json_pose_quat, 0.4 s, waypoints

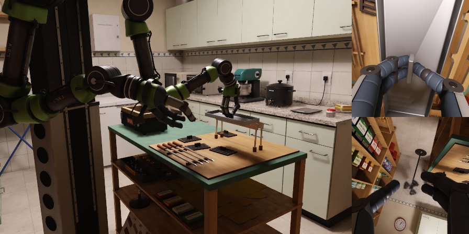R 442 -84 287, 53 60 -60, -84 41 -34, 34, tips 0 -26 146, 12 25 147, -12 25 147. L 387 522 184, -3 -4 -100, 51 86 -5, 2, tips 0 10 144, 12 -8 146, -12 -8 146. Base. Camera 757 -723 440, -46 86 -20, 88 47 -2
{"right": {"position": [0.442, -0.084, 0.287], "rotation": [0.437, -0.534, 0.718, 0.089], "gripper": 0.034, "thumb": [0.000, -0.026, 0.146], "index": [0.012, 0.025, 0.147], "middle": [-0.012, 0.025, 0.147]}, "left": {"position": [0.387, 0.522, 0.184], "rotation": [0.009, -0.262, -0.965, 0.023], "gripper": 0.002, "thumb": [0.000, 0.010, 0.144], "index": [0.012, -0.008, 0.146], "middle": [-0.012, -0.008, 0.146]}, "base": [0.000, 0.000, 0.000]}

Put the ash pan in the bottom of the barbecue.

{"right": {"position": [0.439, -0.083, 0.289], "rotation": [0.438, -0.535, 0.717, 0.088], "index": [0.012, 0.025, 0.146]}, "left": {"position": [0.384, 0.523, 0.186], "rotation": [0.007, -0.262, -0.965, 0.024], "gripper": 0.000, "thumb": [0.000, -0.014, 0.130], "index": [0.012, 0.011, 0.136], "middle": [-0.012, 0.012, 0.135]}, "base": [-0.048, 0.015, 0.000]}
